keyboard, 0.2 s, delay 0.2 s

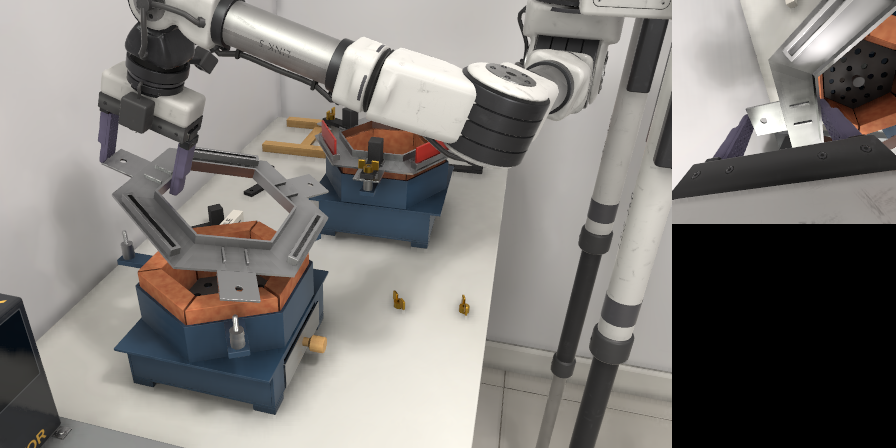R -246 329 718, -30 95 12, 91 32 -26, 88. Base. Camera 1369, 0 50 87, 100 0 0

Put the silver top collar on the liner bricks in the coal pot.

> a1 f3 s2 x10
